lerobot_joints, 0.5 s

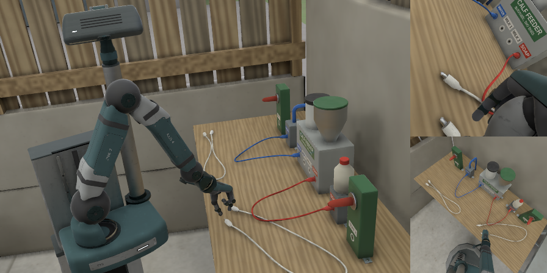R joints -91 22 134 -13 -10, 43 450 890, 10 1 -99, -15 99 0, 14, tips 15 26 124, 15 67 126, 6 43 74. Torso joints 624. Base. Camera 1182 -121 1780, -82 38 -42, 46 88 -11
{"j1.pos": -91.0, "j2.pos": 21.9, "j3.pos": 134.4, "j4.pos": -13.5, "j5.pos": -9.9, "grip.pos": 15, "thumb_x.pos": 15.1, "thumb_y.pos": 26.3, "thumb_z.pos": 123.9, "index_x.pos": 15.2, "index_y.pos": 67.4, "index_z.pos": 125.6, "middle_x.pos": 6.5, "middle_y.pos": 43.5, "middle_z.pos": 74.1, "t1.pos": 624.3, "forward.pos": 0.0, "left.pos": 0.0, "turn_left.pos": 0.0}

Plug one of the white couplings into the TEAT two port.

{"j1.pos": -91.0, "j2.pos": 31.8, "j3.pos": 132.2, "j4.pos": -21.2, "j5.pos": -9.8, "grip.pos": 14, "thumb_x.pos": 15.2, "thumb_y.pos": 25.4, "thumb_z.pos": 124.0, "index_x.pos": 15.3, "index_y.pos": 67.8, "index_z.pos": 125.6, "middle_x.pos": 6.2, "middle_y.pos": 43.0, "middle_z.pos": 73.7, "t1.pos": 624.3, "forward.pos": -0.1, "left.pos": 0.0, "turn_left.pos": 0.0}
